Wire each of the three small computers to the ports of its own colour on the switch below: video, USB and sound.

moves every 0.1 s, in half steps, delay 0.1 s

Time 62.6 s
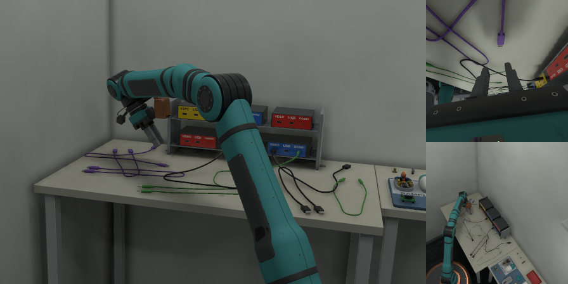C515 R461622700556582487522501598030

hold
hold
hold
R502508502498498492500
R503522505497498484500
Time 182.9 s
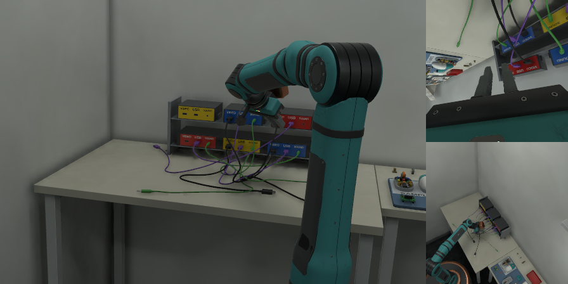C515 R560596675557564551433500574019

R647518414498560499500
R636534439498554499500
R617548467500544500500
R584552497500530500500
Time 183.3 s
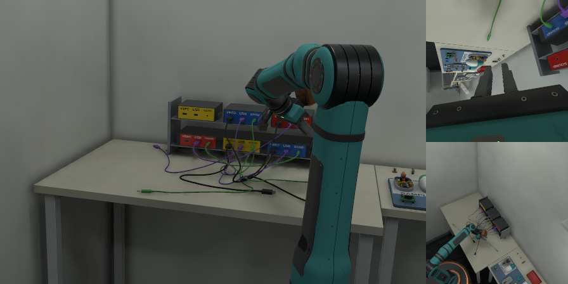C515 R582600663569565532458500591019

R550546515
R523530517
hold
hold
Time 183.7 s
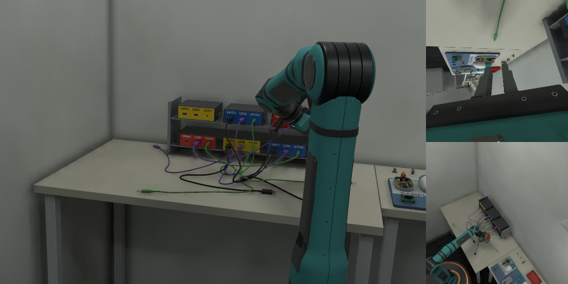C515 R590606665572565525467500595019

hold
hold
R518512504500506500500
R535526510500514500500
R557548519500522500500
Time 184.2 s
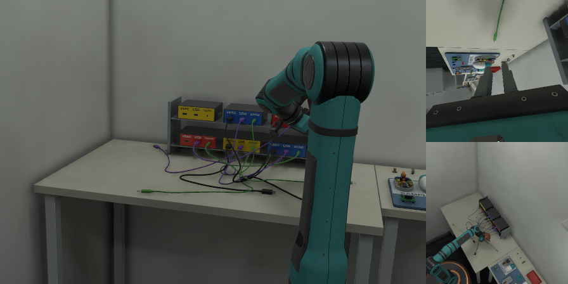C515 R590607665572565525468500595019

R571562527500528500500
R581572529501532498500
R585574531500534498500
R586578529500534498500
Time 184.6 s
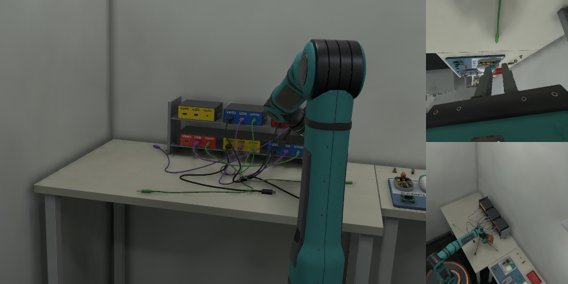C515 R600616669575565515481500598019

R581580528500530500500
R564584519500522500500
R545584511
R526574503
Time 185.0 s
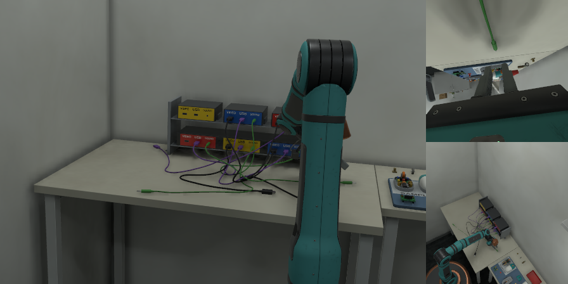C515 R613629674576564502497500600019

R516558500
R508536498
R504518498
hold
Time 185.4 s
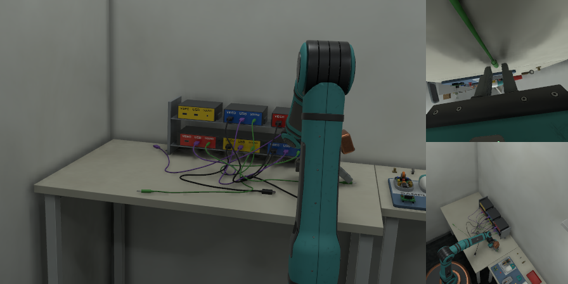C515 R616639674577564500500500600019

hold
hold
R500498498500500500480
hold
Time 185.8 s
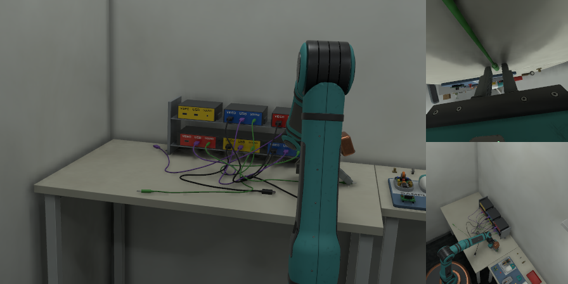C515 R617640674577564500500500600019

hold
hold
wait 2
R500476498
R498450500500496500500
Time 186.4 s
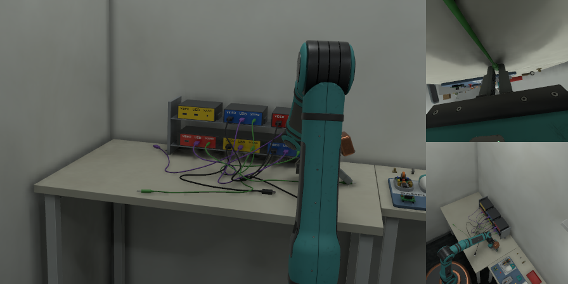C515 R617640674577564500500500600008

R492408504500484500500
R486378510500470500500
R476354515500454500500
R466344522500442500500
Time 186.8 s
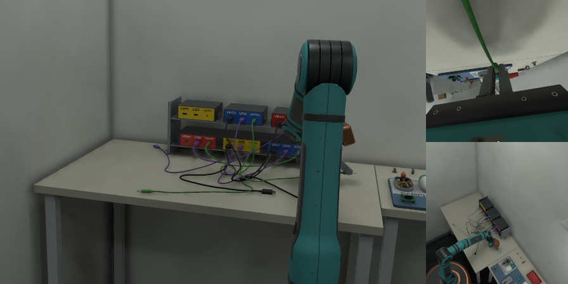C515 R616629675576564505493500600008

R452356526502432498500
R440378532502426498500
R427406534503422499500
R419430538503420499500
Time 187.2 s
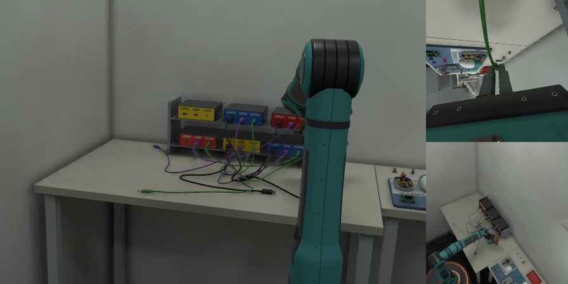C515 R609607679571564529461501592008

R413444539503420499500
R408452538504420498500
R406454538504420498500
R405458536504420499500
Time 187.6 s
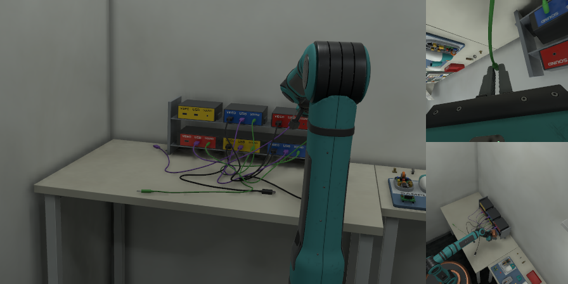C515 R596597685553564556427501568008

R411470544503422500500
R422486553503428501500
R451516565503448501500
R480544570
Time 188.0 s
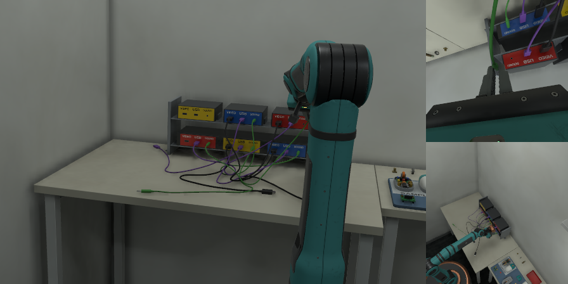C515 R582592692526563573406501533008

R499554566
R506548554
R505530534502498500500
hold
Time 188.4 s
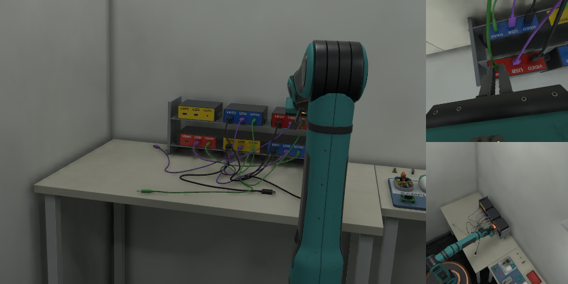C515 R580599702516562576402500520008

hold
hold
R502500498
hold
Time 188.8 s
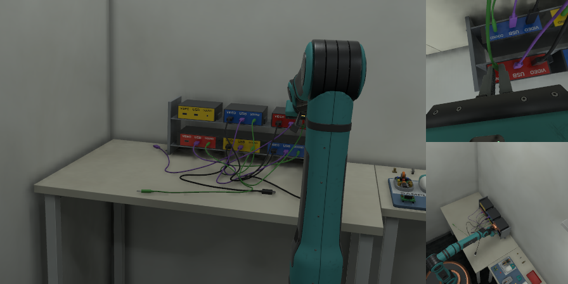C515 R580601704516562577402501520008

hold
hold
R500496502493502504500
R499496506487504505500
R500496510
